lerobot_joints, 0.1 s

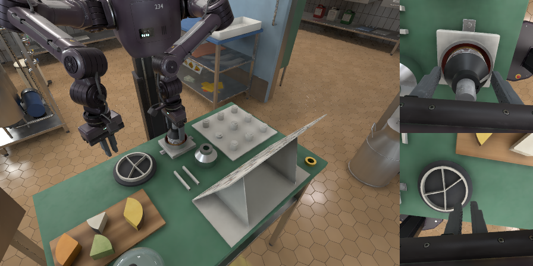R joints 114 44 -127 83 -71 18 104, 550 -323 1007, 1 0 -100, 39 -92 0, 13. L joints 96 -6 -115 74 -67 12 90, 470 -71 920, 0 1 -100, -99 -15 0, 81. Torso joints 788. Base. Camera 1103 -301 1505, -66 36 -67, 48 88 0
{"right_j1.pos": 113.6, "right_j2.pos": 44.5, "right_j3.pos": -127.0, "right_j4.pos": 83.3, "right_j5.pos": -71.5, "right_j6.pos": 18.2, "right_j7.pos": 103.9, "right_grip.pos": 12, "left_j1.pos": 95.9, "left_j2.pos": -5.8, "left_j3.pos": -115.0, "left_j4.pos": 74.1, "left_j5.pos": -67.3, "left_j6.pos": 12.2, "left_j7.pos": 89.8, "left_grip.pos": 73, "t1.pos": 787.7, "forward.pos": 0.0, "left.pos": 0.0, "turn_left.pos": 0.0}

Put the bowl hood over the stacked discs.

{"right_j1.pos": 113.8, "right_j2.pos": 44.6, "right_j3.pos": -127.0, "right_j4.pos": 83.5, "right_j5.pos": -71.7, "right_j6.pos": 18.2, "right_j7.pos": 103.9, "right_grip.pos": 12, "left_j1.pos": 99.5, "left_j2.pos": -5.0, "left_j3.pos": -114.3, "left_j4.pos": 76.6, "left_j5.pos": -68.1, "left_j6.pos": 14.6, "left_j7.pos": 91.1, "left_grip.pos": 73, "t1.pos": 786.4, "forward.pos": -0.1, "left.pos": 0.0, "turn_left.pos": 0.0}
